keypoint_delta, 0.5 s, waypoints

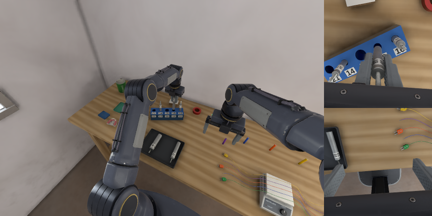R 242 490 323, 0 100 0, 89 0 -46, 110. L 82 594 667, 6 99 10, 86 0 -50, 17. Camera 1548, 0 71 71, 100 0 0

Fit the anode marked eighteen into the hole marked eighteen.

R500500500499500500499500500 L500508500486500510516500493
